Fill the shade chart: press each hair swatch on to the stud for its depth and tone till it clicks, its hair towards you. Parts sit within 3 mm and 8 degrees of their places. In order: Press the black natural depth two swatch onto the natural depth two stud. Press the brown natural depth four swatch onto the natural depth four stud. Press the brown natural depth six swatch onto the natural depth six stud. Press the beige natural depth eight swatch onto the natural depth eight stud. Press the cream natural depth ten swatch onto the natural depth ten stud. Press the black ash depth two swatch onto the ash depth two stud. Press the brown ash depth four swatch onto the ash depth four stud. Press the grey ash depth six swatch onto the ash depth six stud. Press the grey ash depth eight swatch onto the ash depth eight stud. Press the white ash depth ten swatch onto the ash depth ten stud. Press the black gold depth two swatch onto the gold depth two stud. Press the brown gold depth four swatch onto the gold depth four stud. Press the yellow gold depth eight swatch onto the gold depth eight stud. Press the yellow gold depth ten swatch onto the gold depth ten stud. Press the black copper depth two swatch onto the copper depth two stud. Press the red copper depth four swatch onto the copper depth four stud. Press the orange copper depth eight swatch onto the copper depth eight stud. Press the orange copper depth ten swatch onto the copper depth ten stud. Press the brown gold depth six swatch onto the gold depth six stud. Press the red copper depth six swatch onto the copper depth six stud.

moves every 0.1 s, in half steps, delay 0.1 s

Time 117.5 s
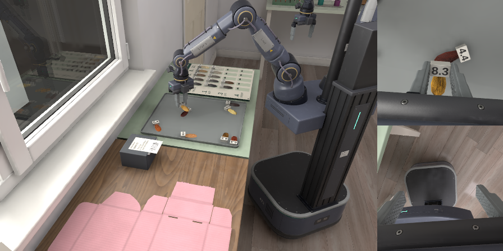C535 R657647669500600500594500535110e721567628 L493690563499600500583501556029e556584562

L567498607503478499500
L569498608502478501500
L570498608500478500500
L568498610501478498500
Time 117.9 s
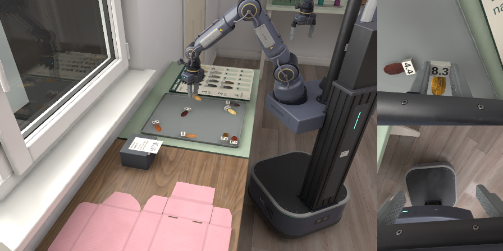C535 R657647669500600500594500535110e721567628 L507690587499600500573501568029e562578568

L565498606501478498500
L567498607500478500500
L570498610502478501500
L568500610502478501500
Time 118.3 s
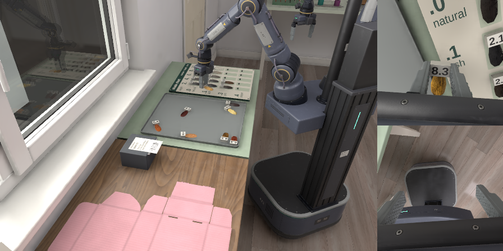C535 R657647669500600500594500535110e721567628 L522690611500600499561501579029e565577575

L567498607500476500500
L568498610501476498500
L568498610503478499500
L568500610502478501500
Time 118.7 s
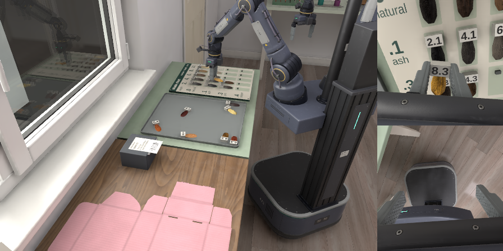C535 R658647669500600500594500535110e721567628 L536690635500600499546501589029e566578586

L568502610500478500500e506520571
L564506604500480500500
L555516587502482501500
L546522573502484501500
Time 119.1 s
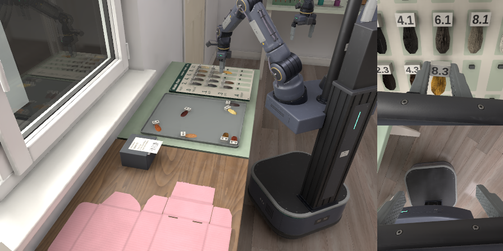C535 R658647669500600500594500535110e721567628 L550691658500600499532501595029e567582601

L528518544
L515510521503496499500
L506504507
hold
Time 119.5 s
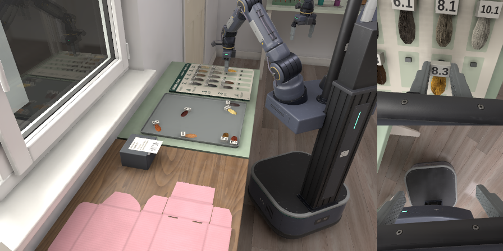C535 R658647669500600500594500535110e721567628 L557695669500600500524500597029e569585611

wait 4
L499498497
hold
hold
hold
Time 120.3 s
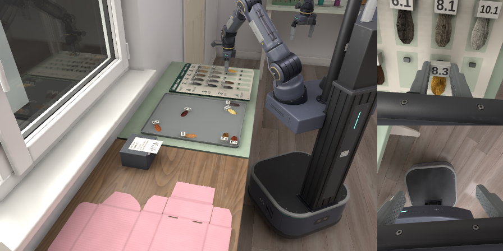C535 R658647669500600500594500535110e721567628 L557695669500600500524500597029e569586611

L501510498
L503520499500502500500
L503522499
L501518498
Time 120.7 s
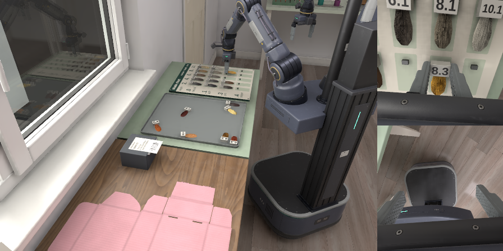C535 R658647669500600500594500535110e721567628 L557698669500600500525500597029e569587612

L501516498
L499514497
L500510500499500502500
hold
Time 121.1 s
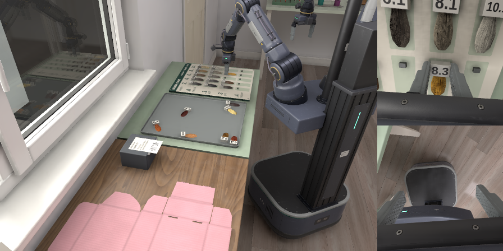C535 R658647669500600500594500535110e721567628 L557701669501600500525500597029e568588614

hold
L499504497499500502514
L499502497499500502513
hold
L499498497
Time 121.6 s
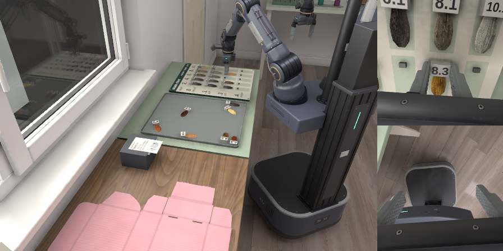C535 R658648669500600500594500535110e721567628 L557701669501600500525500597029e568588614

L499488497
L501472498
L503454493
L501446481502504501500
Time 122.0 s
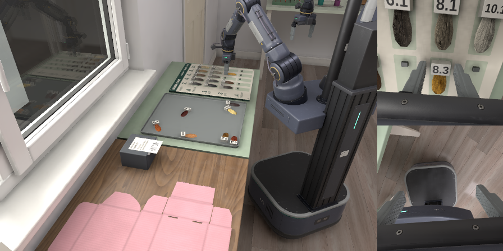C535 R658647669500600500594500535110e721567628 L557698669500600500525500597042e569587613

L498462452500510500500
L493480422500514500500
L490492392500518500500
L490496371500524500500
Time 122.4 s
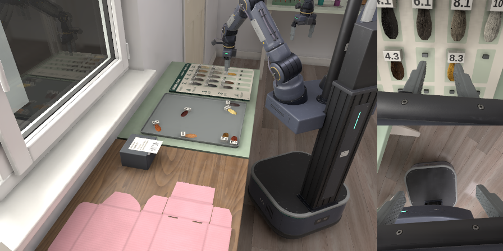C535 R658647669500600500594500535110e721567628 L556690660500600500531500595042e570580602

L490500364500524500500
L489500362498524499500
L488498359498526499500
L487498361498526499500
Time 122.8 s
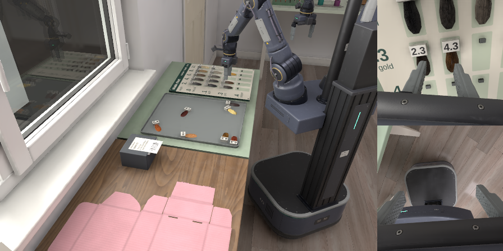C535 R658647669500600500594500535110e721567628 L554690631500600500547500588042e572573582

L489498362499526502500
L490498360499526502500
L489500362498524499500
L488502364498524499500
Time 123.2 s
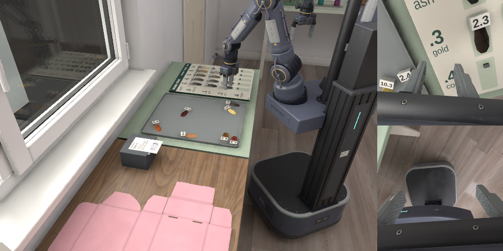C535 R658647669500600500594500535110e721567628 L551690601499600501564500577042e581568564

L491506384498522499500
L492508404498518499500
L494508439499512502500
L498504469499506502500
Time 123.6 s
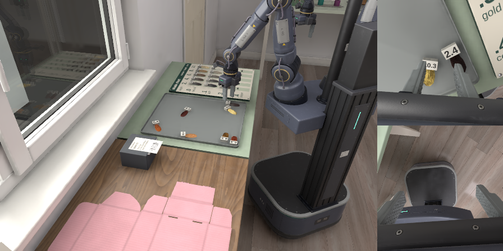C535 R658647669500600500594500535110e721567628 L549691576500600500575500566042e588567559

hold
L499500497
hold
hold
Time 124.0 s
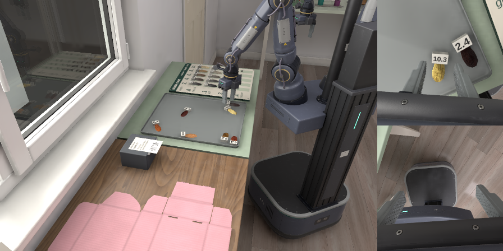C535 R658647669500600500594500535110e721567628 L549692572500600500577500564042e588567559

hold
hold
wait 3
L500512500
L500528500
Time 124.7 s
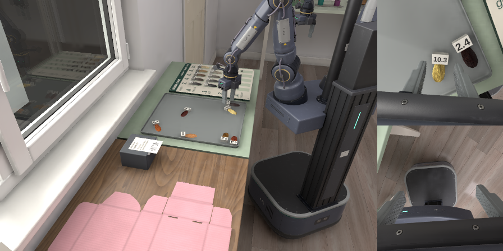C535 R658647669500600500594500535110e721567628 L549692572499600500577500564042e588567559

L501538498
L501538498
L503532499500500500500
L503522499500500500480
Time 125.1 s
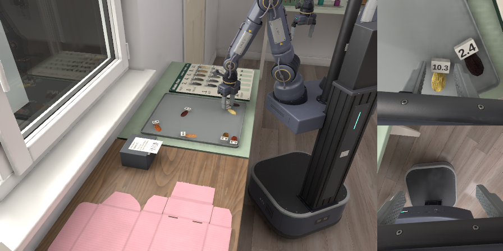C535 R658647669500600500594500535110e721567628 L548701572500600500577500564042e579569564

hold
L500502500
hold
hold
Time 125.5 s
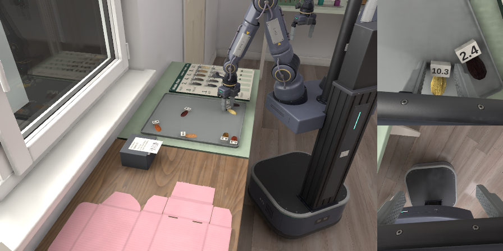C535 R658647669500600500594500535110e721567628 L548703572500600500577500564035e575571566

hold
L503496499
L503484499
L502468501500500500490
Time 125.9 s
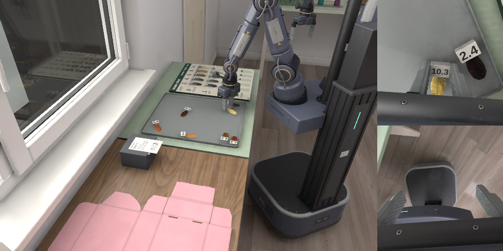C535 R658647669500600500594500535110e721567628 L549702572500600500577500564029e575571566

L502448505
L502440516500498500500
L505456545500492500500
L510480577500488500500
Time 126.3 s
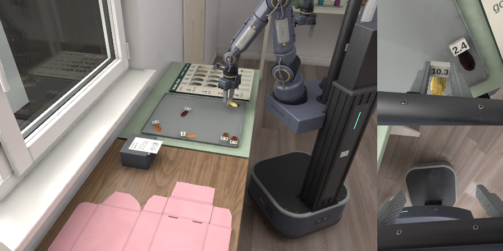C535 R658647668500600500594500535110e721567628 L549692575499600500576500565029e586567559

L514494605500484500500
L515498627500480500500
L517500634501476498500
L516500636503476499500
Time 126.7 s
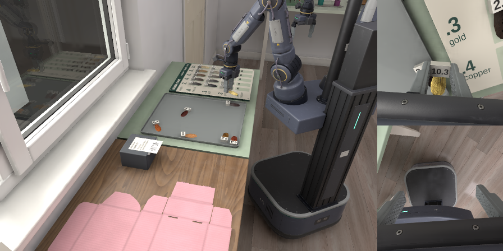C535 R658647669500600500594500535110e721567628 L551690599499600499567501574029e582568563

L517498639502476501500
L517498639502478501500
L516500636503478499500
L517500634503478499500e474530586
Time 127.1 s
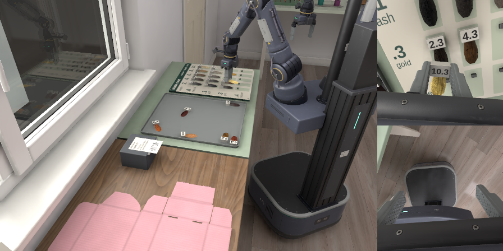C535 R658647669500600500594500535110e721567628 L554690629500600499553501585029e573572579

L518500637502476501500
L515500633502478501500
L515502633502478501500
L516508632502478501500
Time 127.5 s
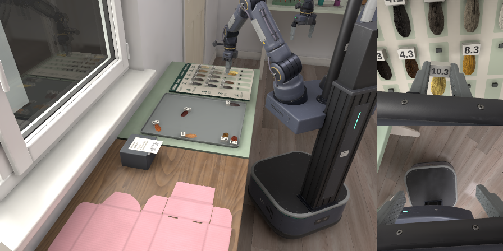C535 R658647669500600500594500535110e721567628 L558691658500600499538501593029e569579599

L515516616502482501500
L510522593502486501500
L505518556502490501500
L502510527
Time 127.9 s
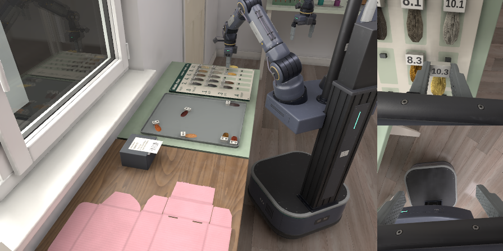C535 R658647669500600500594500535110e721567628 L560694682500600499525501597029e571589618

L499504508502498501500
hold
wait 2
L501498498
hold
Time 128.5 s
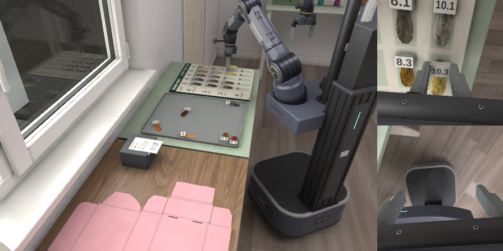C535 R658647669500600500594500535110e721567628 L560695684500600500524500597029e572591621

hold
L502498496
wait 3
L501508498
L501520498
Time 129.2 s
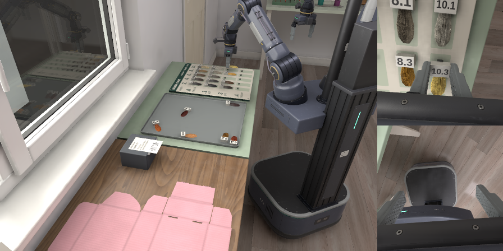C535 R658647669500600500594500535110e721567628 L561696684500600500524500597029e572591621

L499522497
L499518497
L500516500
L503514499
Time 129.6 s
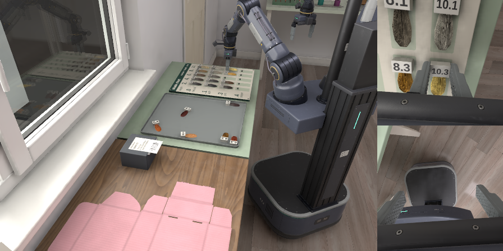C535 R658647669500600500594500535110e721567628 L560700684500600500524500597029e571593622

L501508498
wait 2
L500504500500500500515
L500500500500500500509
hold
L500498500
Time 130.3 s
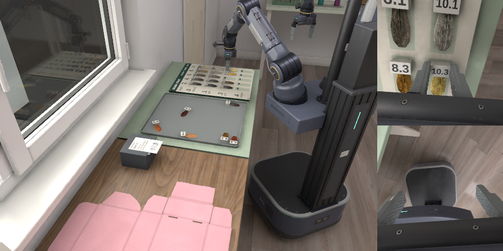C535 R658647669500600500594500535110e721567628 L560701684500600500524500597029e571594623

L500486500
L502470496
L502454490
L499448480
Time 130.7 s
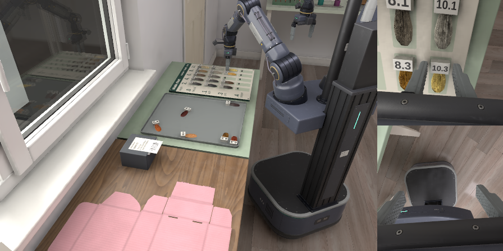C535 R658647669500600500594500535110e721567628 L560697683500600500524500597038e571592622

L496462451
L492480419
L488492387e487456419
L486496369
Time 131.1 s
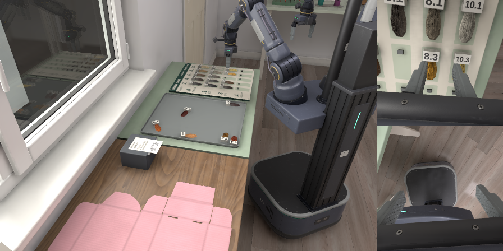C535 R658647669500600500594500535110e721567628 L559690671500600500524500597038e572584612

L485498356500498500500
L487498357
L487498357
L485498356
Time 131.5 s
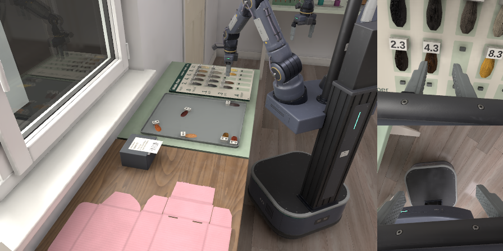C535 R658647669500600500594500535110e721567628 L556690640500600501523499597038e571575591

L484498358
L487498361
L487500361
L487502363
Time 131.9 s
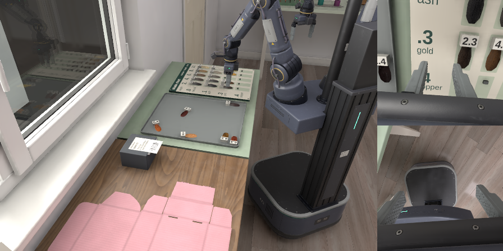C535 R658647669500600500594500535110e721567628 L553690610500600501523499597038e577570571

L488506381498498499500
L491508406
L493508437
L496504468
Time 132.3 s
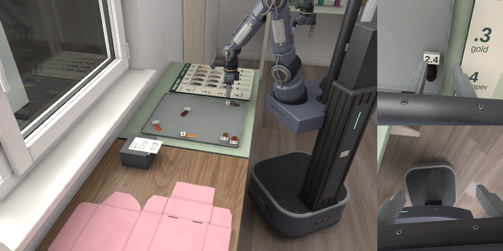C535 R658647669500600500594500535110e721567628 L550692586500600500522500598038e584567561

L499502487
hold
hold
L500498500
L500500500
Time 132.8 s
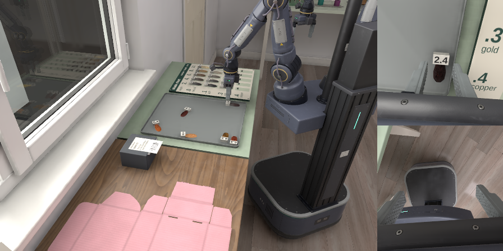C535 R658647669500600500594500535110e721567628 L550692583500600500522500597038e585567560

L502512501
L504526502
L502534501
L500532500
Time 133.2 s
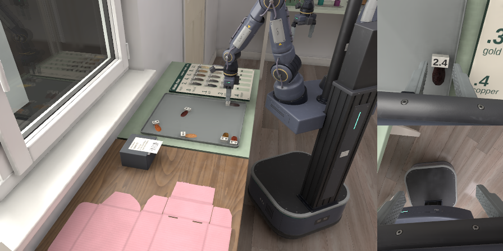C535 R658647669500600500594500535110e721567628 L550696584500600500522500597038e582568563

L501522498
L502512496
L499504491
L499500487
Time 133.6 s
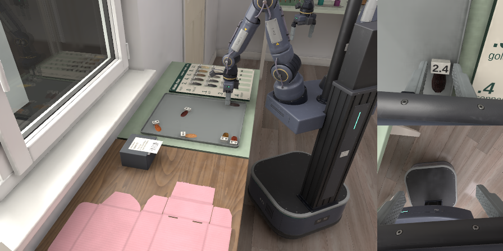C535 R658647669500600500594500535110e721567628 L550701584500600500522500597038e576570567

L497500490
L500504496
L501508498
L503510499
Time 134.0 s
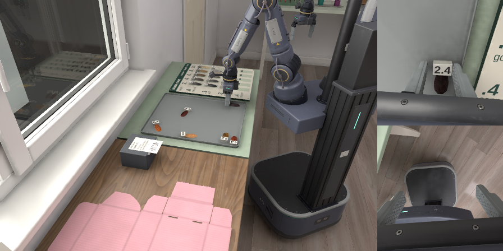C535 R658647669500600500594500535110e721567628 L550701582500600500522500597038e576570567

hold
hold
hold
L500500500500500500484
hold
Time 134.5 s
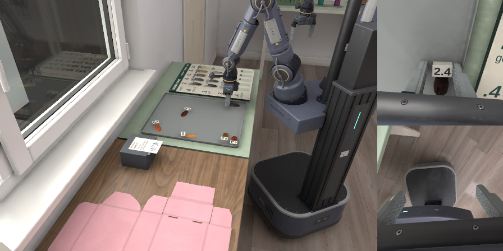C535 R658647669500600500594500535110e721567628 L550703582500600500522500597038e574571568

hold
hold
hold
hold
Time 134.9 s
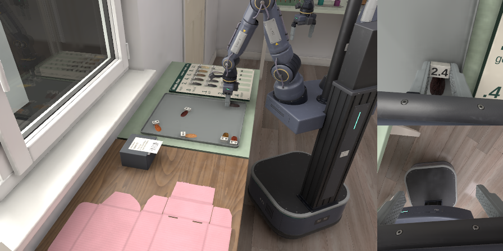C535 R658647669500600500594500535110e721567628 L550703582500600500522500598029e574571569

L503490499
L503476499
L504458502500502500490
L503442508
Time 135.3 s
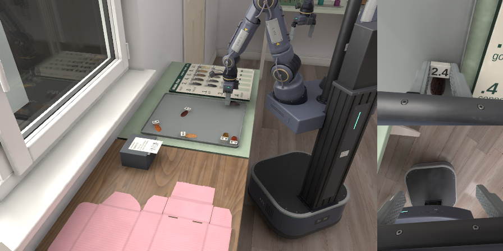C535 R658647669500600500594500535110e721567628 L550699582500600500522500597029e577570567

L507448525
L515468549
L524486574500500500500
L533496593
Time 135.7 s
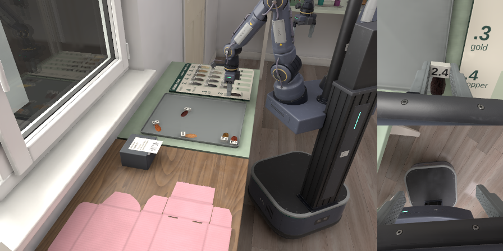C535 R658647669500600500594500535110e721567628 L552690590500600499523501597029e585567560

L541502601
L551506603502502501500
L551512592
L549520576
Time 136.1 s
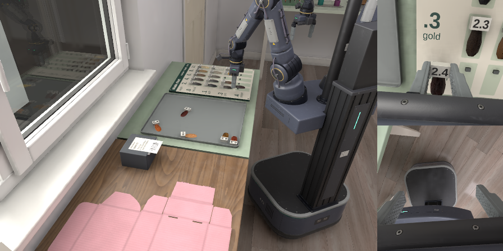C535 R658647669500600500594500535110e721567628 L561691612499600499524501597029e579569568

L537522552
L523514529
L511506511
L503502503
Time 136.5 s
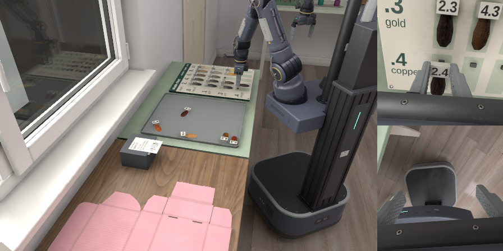C535 R658647669500600500594500535110e721567628 L568695622500600500524500597029e575571579

hold
hold
hold
L501510498
L501520498500498500500
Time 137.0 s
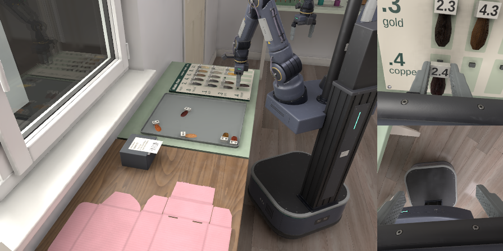C535 R658647669500600500594500535110e721567628 L568695622500600500524500597029e575571580

L501522498
L501518498500498500500
L502514496
L501512498
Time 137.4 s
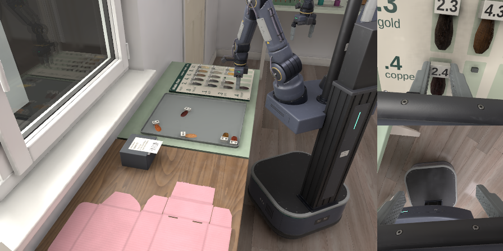C535 R658647669500600500594500535110e721567628 L568700622500600500523500597029e573573584

hold
hold
L501502498501500498514
L501500498501500498513
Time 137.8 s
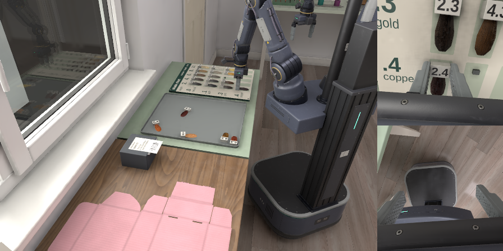C535 R658647669500600500594500535110e721567628 L568701622499600500522500597029e573573585

hold
L501498498
L503486499
L501472498
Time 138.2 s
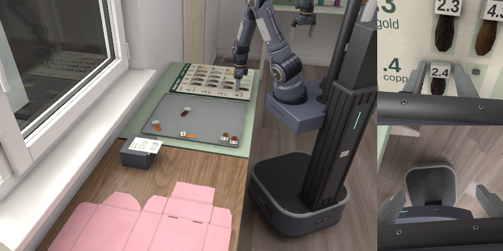C535 R658647669500600500594500535110e721567628 L567701622500600500523500597043e572573585

L496456494500504500500
L487450488500510500500
L467460474500526500500
L446482457500542500500
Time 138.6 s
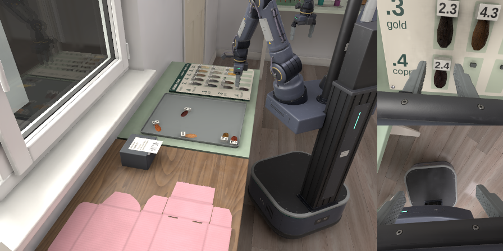C535 R658647669500600500594500535110e721567628 L566692621500600500526500597042e576570576

L428494443500556500500
L415498433500566500500
L409498426500572500500
L408498424499576502500
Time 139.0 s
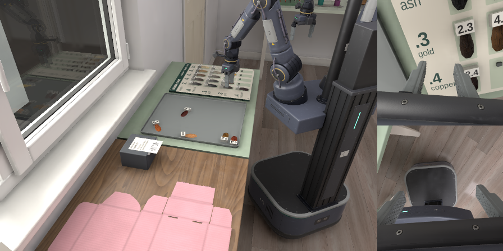C535 R658647669500600500594500535110e721567628 L551690610501600500561499580042e577570569

L407498426499576502500
L403498424499576502500
L403500424499578502500
L404500422499578502500
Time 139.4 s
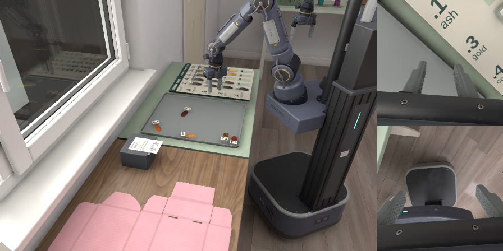C535 R658647669500600500594500535110e721567628 L531690593500600500593499535042e574571567

L405500425500576500500
L403502424500576500500
L417506434499568502500
L430508444499558502500
